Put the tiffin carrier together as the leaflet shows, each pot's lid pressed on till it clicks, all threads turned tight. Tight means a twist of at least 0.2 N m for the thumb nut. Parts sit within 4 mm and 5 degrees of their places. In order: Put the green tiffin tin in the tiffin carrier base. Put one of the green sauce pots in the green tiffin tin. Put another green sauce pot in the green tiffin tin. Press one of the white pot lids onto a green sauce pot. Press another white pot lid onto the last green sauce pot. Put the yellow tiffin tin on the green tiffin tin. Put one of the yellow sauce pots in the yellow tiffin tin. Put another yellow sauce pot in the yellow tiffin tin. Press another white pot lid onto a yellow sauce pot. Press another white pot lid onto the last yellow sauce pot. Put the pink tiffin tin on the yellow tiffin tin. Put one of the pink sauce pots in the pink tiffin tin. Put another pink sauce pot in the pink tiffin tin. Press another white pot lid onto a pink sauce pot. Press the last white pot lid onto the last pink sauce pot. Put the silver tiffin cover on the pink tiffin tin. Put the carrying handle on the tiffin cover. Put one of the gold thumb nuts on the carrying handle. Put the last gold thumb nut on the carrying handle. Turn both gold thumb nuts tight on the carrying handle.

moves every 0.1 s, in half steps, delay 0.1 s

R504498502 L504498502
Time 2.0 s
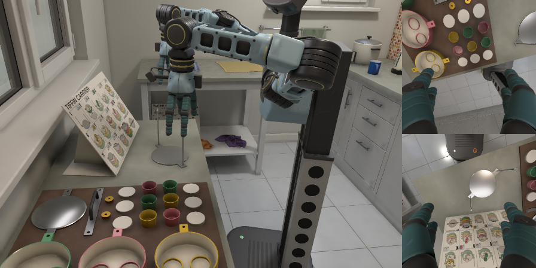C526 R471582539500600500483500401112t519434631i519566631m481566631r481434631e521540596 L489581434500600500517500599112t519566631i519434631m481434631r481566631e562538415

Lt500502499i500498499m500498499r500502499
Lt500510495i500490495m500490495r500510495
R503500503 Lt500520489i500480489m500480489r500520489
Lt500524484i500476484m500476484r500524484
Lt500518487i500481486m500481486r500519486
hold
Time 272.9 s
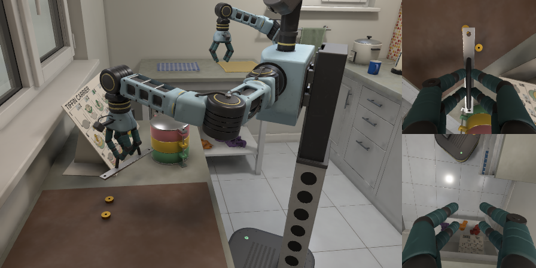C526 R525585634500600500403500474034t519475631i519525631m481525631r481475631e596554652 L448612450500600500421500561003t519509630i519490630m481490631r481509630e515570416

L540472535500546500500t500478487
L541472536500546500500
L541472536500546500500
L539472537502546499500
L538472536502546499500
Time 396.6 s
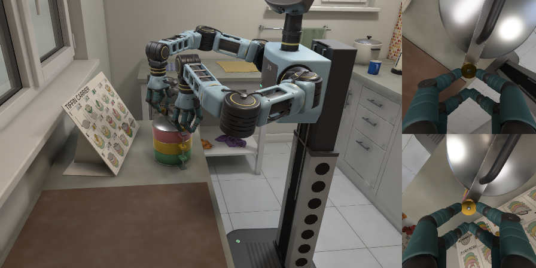C526 R460614541499600500442500419018t518482631i519517631m481504627r481495627e505557604 L490614492500600500569500573018t518516630i519483631m481496627r481506627e525573426

Ri500461475r500526482 L496498498501522502500
Li500537478
L498498501501510502500
hold
L500498500
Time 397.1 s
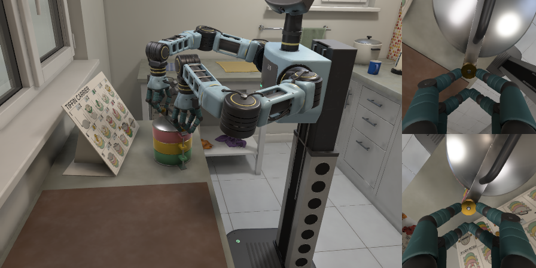C526 R459614541499600500442499419018t518482631i519517631m481504627r481495627e505557604 L490614492500600500575500566018t519517631i519482631m481496627r481506627e526573426

hold
L500498500500502500500
L500498500500508500500
L500498500500512500500
hold
L500498500
hold
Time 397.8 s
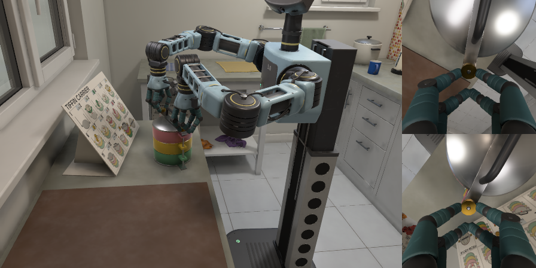C526 R459614541499600500442499419018t518482631i519517631m481504627r481495627e505556604 L490614492500600500578500563018t519517631i519482631m481496627r481506627e526573426

hold
L500498500500508500500
L499498498500512500500
hold
hold
hold
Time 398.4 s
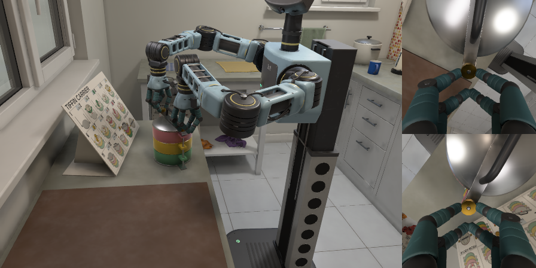C526 R459614541499600500442499419018t518482631i519517631m481504627r481495627e505556604 L489614492500600500581500559018t519517631i519482631m481496627r481506627e526573426

L500498503501502502500t500475488m500523484r500477485
R501498502499500498500
Lt501477489i500535478
Li500535479m500522485r500478486
Lt501482493i500528486m500517490r500483490
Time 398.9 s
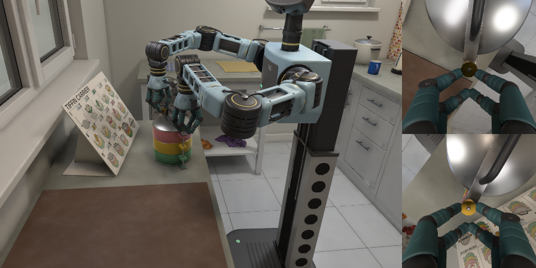C526 R460614541500600500442500419018t518482631i519517631m481504627r481495627e504557604 L490614491500600500582500558016t518516630i519484631m481496627r481506627e526573426

Lt500494498i500510497m500506497r500494497
Lt500501500i500499500m500499500r500501500
Lt500503500i500497500m500497500r500503500
Lt500504499i500496499m500495500r500504500
Lt501505500i500496499m500489502r500509502
Lt501505500m500488502r500510502
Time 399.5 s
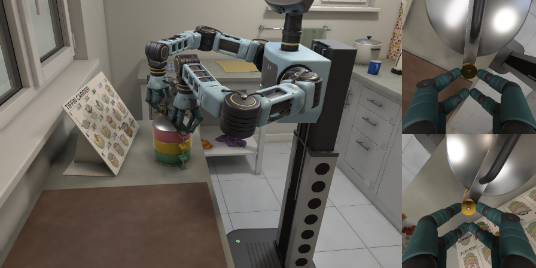C526 R459615541500600500442500419018t518482631i519517631m481504627r481495627e504557604 L489614492500600500582500558025t518521630i519479631m481492628r481510628e526573426

Lt501501501i500499500m500489503r500509503
Lr500506502
L503500500500496500500t500498500m500496501r500504501
L501500502500494500500
L503500503500492500500
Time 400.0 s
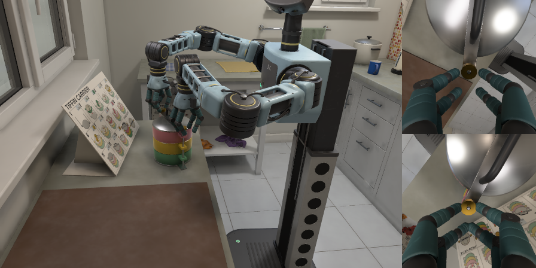C526 R459614541500600500442500419018t518482631i519517631m481504627r481495627e504557604 L489614492500600500581500559029t519522631i519477631m481479631r481521631e526573426

L503498503500492500500m500499500
hold
L503498500500496500500
hold
hold
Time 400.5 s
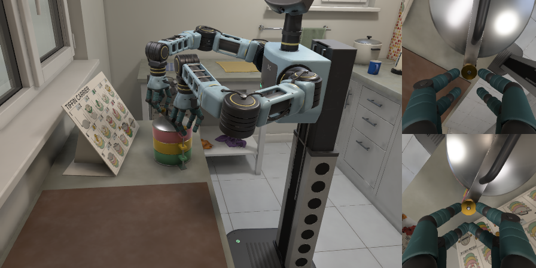C526 R459614541500600500442500419018t518482631i519517631m481504627r481495627e505557604 L489614492500600500578500562029t519522631i519477631m481478631r481522631e526573426

hold
L501498502498502501500
L500498503t500495500i500506500m500506500r500495500
Lt500498499i500504499m500504499r500496499
L501500502500502500500t500489496i500517494m500517494r500483494
Lt500481492i500529486m500528486r500472486
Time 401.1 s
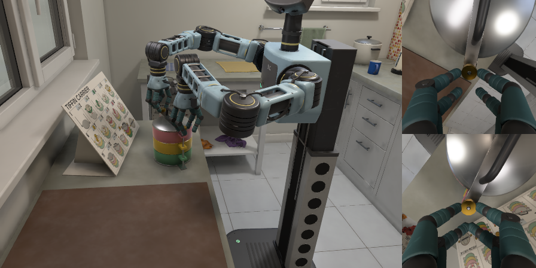C526 R459614541500600500442499419018t518482631i519517631m481504627r481495627e505557604 L489614492500600500579501562023t519520631i519481631m481482630r481518630e525573427

L501500502500502500500t500475487i500536478m500533479r500467479
L501498502500512500500t500476488i500535479m500523485r500477485
L500498500500520500500t500475488i500537478m500523485r500477486
L500498500500520500500
L500498500
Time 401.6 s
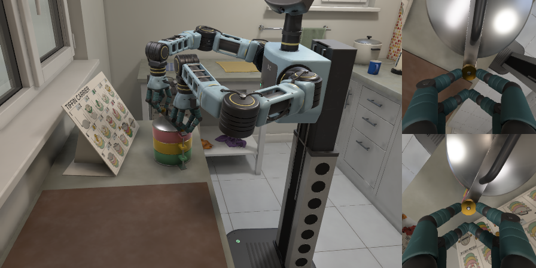C526 R459614541500600500442500419018t518482631i519517631m481504627r481495627e505557604 L489614492500600500584500554019t519517629i519483630m481495626r481505626e525573427

hold
hold
hold
L501498502500506500500
Ri500461474 L500498500500510500500
L500498500500510500500
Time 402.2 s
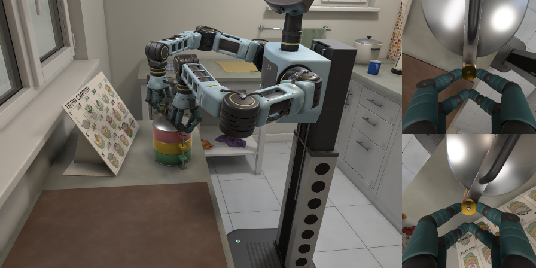C526 R459614541500600500442500419018t518482631i519517631m481504627r481495627e505557604 L489614492500600499585500552019t519517629i519483630m481495626r481505626e525573427

hold
hold
hold
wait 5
R503498500500504500500
R504498502500510500500
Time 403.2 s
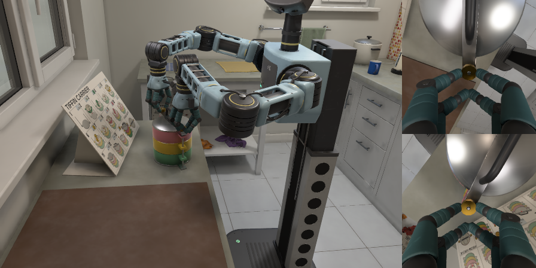C526 R459615541500600500442500419018t518482631i519517631m481504627r481495627e505557604 L488614492500600499587500549019t519517629i519483630m481495626r481505626e525573427

R504498502500518500500
R505498503500522500500 Lt499476489i501537477r500477485
R505498503500524500500
R505498503500524500500
R504498502500522500500
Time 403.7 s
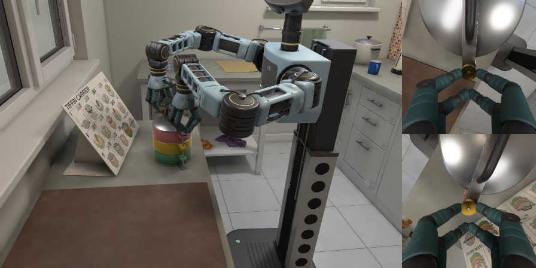C526 R460615542500600500430500428018t517482631i519517631m481504627r481495627e505556604 L488614492500600499587500549019t519517629i519483630m481495626r481505626e525573427

R503498503500516500500
R503498503500512500500
R503498500500498500500 L503498500500500500500
hold
Li501538476
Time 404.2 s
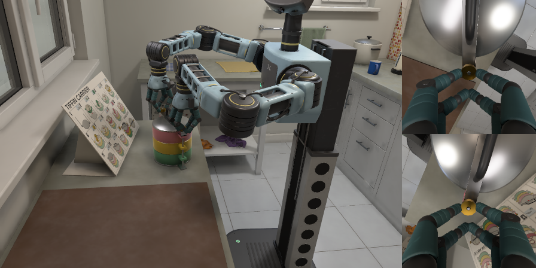C526 R460615542500600500427500432018t517482631i519517631m481504627r481495627e505557604 L488614492500600499587500550019t519517629i519483630m481495626r481505626e525573427

hold
hold
R502498499500488500500 L504498502500496500500i501538476
R499498498500476500500 L504498502500492500500t500481492i501530484m500518489r500482489
R499498498500478500500t502526487i499461474 Lt500494498i500511496m500506497r500494497
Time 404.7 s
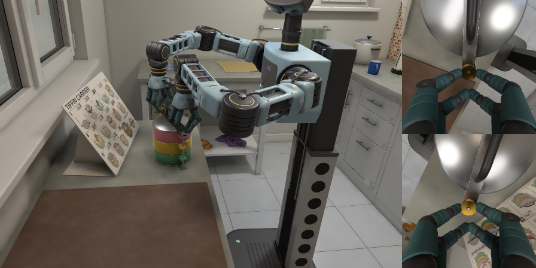C526 R460615541500600500434500425018t518482631i519517631m481504627r481495627e505557604 L488614492500600499585501553019t519517629i519482630m481494626r481505626e525573427

Ri499461474 Lt500501500i500499500m500499500r500501500
Ri499461474 Lt500503500i500497500m500497500r500503500
Ri499461474
Ri499461474
Ri499461474 L503500500500498500500t500499500
R503498500500500500500i499461474 L501500502500492500500t500498500
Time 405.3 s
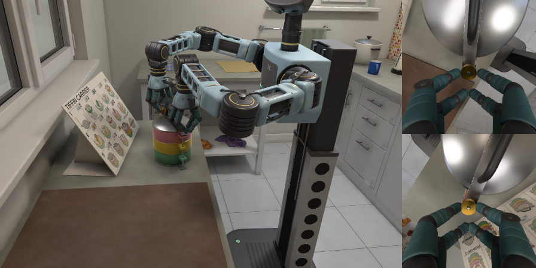C526 R460615541500600500436500423018t519482631i519517631m481504627r481495627e504557604 L488614492500600499585500553025t519520630i519479630m481491626r481508626e525573427

Ri499461474 L501500502500484500500
Ri499461474 L503498503500478500500
Ri499461474 L504498502500478500500i500501500
Ri499461474 L504498502501484502500t500498500
Ri499461474 Lt500498499
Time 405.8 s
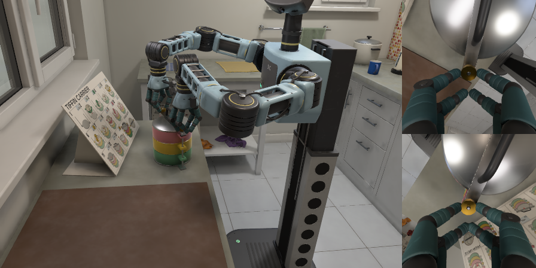C526 R460615541500600500436500423018t519482631i519517631m481504627r481495627e504557604 L489614492500600499577500564024t519519630i519479630m481491626r481508626e525573427

hold
hold
L500500500500504500500
L499498498499508498500t499503502i500499501m500496505r500504505
Lt499504502
L502498499
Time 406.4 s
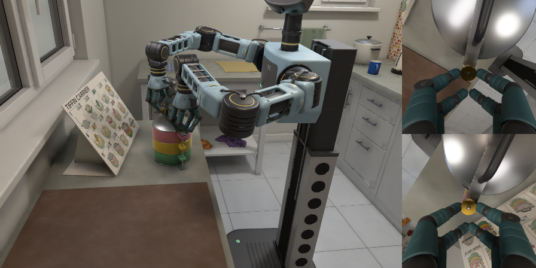C526 R460615541500600500436500423018t519482631i519517631m481504627r481495627e504557604 L488614492500600499578500562027t518521631i519478631m481488630r481511630e525573427

L503500500500502500500t500494498i500510497m500504498r500496498
Lt500483494i500526490m500521489r500480489
Lt500496500i500502500m500500501r500501500
Lt500495499i500511496m500506498r500494498
Lt500485494i500526488m500519489r500481489
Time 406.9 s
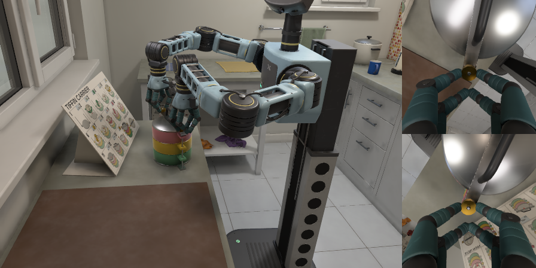C526 R460615541500600500436500423018t519482631i519517631m481504627r481495627e504557604 L488614492500600500579500562021t518518630i519482631m481493629r481506628e525573427

Lt500476487i500538476m500531477r500468477
Li500537477r500470478
Lt500476488i500538477m500530478r500470478
L503498500500506500500
L500498500500512500500
L500498500500518500500
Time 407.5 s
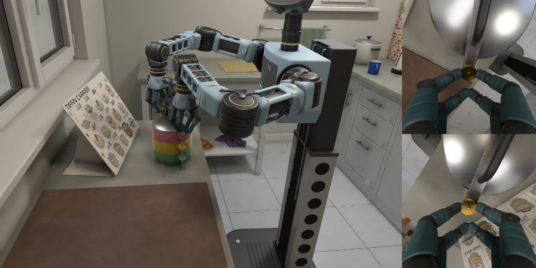C526 R460615541500600500436500423018t519482631i519517631m481504627r481495627e504557604 L488614492500600499581500558018t518517629i519482630m481494628r481504628e525573427

L500498500500518500500
hold
hold
hold
L503498500501502502500
hold
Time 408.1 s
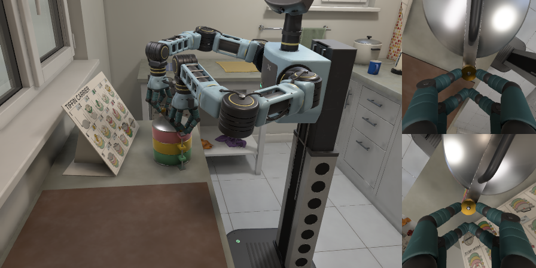C526 R460615541500600500436500423018t519482631i519517631m481504627r481495627e504557604 L488614492500600499585500553018t518517629i519482630m481494628r481504628e525573427

hold
L503498500500506500500
L501498502500508500500
hold
hold
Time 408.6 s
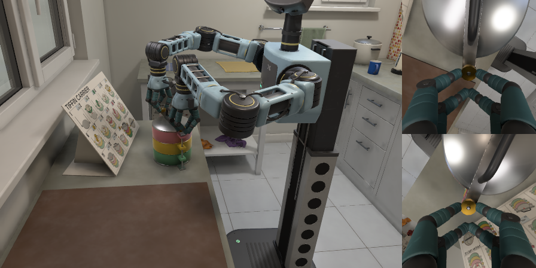C526 R460615541500600500436500423018t519482631i519517631m481504627r481495627e504557604 L488614492500600499586501551018t519517629i519482630m481494628r481504628e525573427

hold
R503498500500498500500 L504498502500490500500
Rt500520492i500468482m500480487r500520487 L505498503500482500500t500482493i500530484m500524485r500477485
Rt500507498i500488496m500493497r500507497 L505498503500482500500t500494498i500511496m500509496r500492496
Rt500499500i500501500m500501500r500499500 Lt500501500i500499500m500499500r500501500
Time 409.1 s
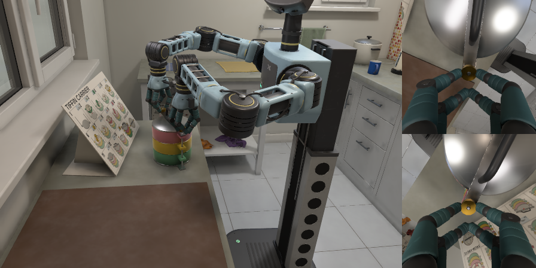C526 R460614541500600500437500422019t519482631i519517631m481505627r481494627e504557604 L488614492500600499582501557019t519517630i519482631m481494629r481504628e525573427

Rt500497500i500503500m500503500r500497500 Lt500503500i500497500m500497500r500503500
Rt500496500i500505500m500504500r500496500 Lt500505500i500495500m500495500r500504500
Rt500494500i500506500m500513502r500489502 Lt500507500i500494500m500487501r500514501
Rt500496500i500504500m500514503r500487503 Lt500504501i500496500m500487502r500515502
R501500502t500499500m500512503r500489503 Lt500501501i500499500m500489502r500512502
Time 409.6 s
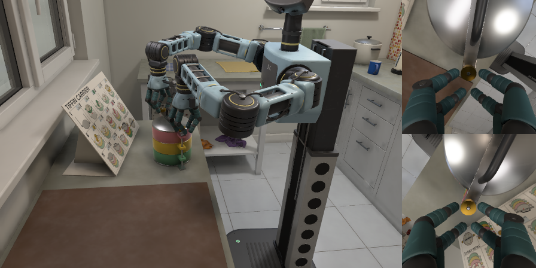C526 R460614541500600500437500422032t519475631i519523631m481516629r481484629e504557604 L488614492500600499581500558033t519525630i519475631m481483630r481516630e525573427

R501496502t500497500i500505500m500512502r500488502 L503494500t500505501i500495500m500488501r500513501
R503478500t500487500i500514500m500518501r500482501 L503474500t500513500i500487500m500482500r500518501
R504454502r500484500 L504448499m500485500
R506426510m500511500r500489500 L516418491t500508500e508444494
R509408524e514460514 L534402479e523422481
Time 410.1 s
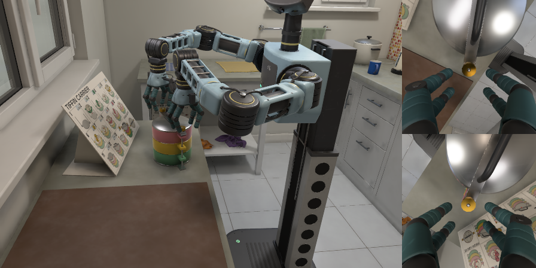C526 R460608542500600500437500422057t519463631i519536631m481536631r481464631e505555604 L488607492500600500581501558057t519537631i519464631m481464631r481536631e525570427

R519408547 L559406461e545430460
R527418563500498500500 L577422446e558454451
R530438569 L579446444
R523454562 L567462452
R515474540 L542478470
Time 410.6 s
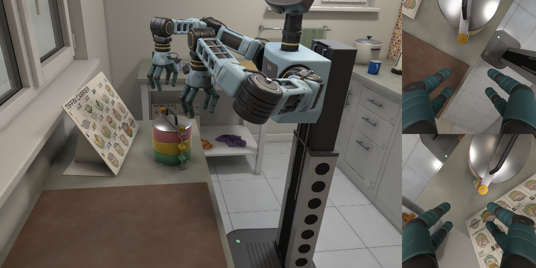C526 R464592553499600500438499422059t519462631i519537631m481538631r481462631e510548614 L502592482499600500581501558059t519538631i519462631m481462631r481538631e536560417

hold
hold
hold
hold
hold
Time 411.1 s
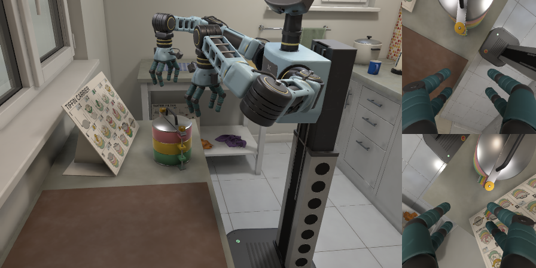C526 R465591555500600500438500422059t519462631i519537631m481538631r481462631e511548616 L504591480500600500581500558059t519538631i519462631m481462631r481538631e538560416

hold
hold
hold
hold
hold
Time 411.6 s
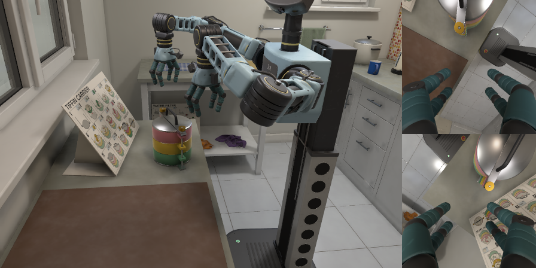C526 R465591555500600500438500422059t519462631i519537631m481538631r481462631e511548616 L504591480500600499581500558059t519538631i519462631m481462631r481538631e538560416

hold
hold
hold
hold
hold
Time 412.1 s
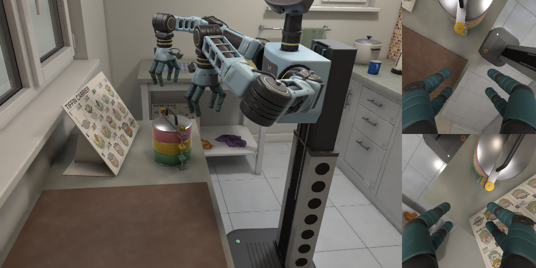C526 R465591555500600500438500422059t519462631i519537631m481538631r481462631e511548616 L504591480500600499581500558059t519538631i519462631m481462631r481538631e538560416

done
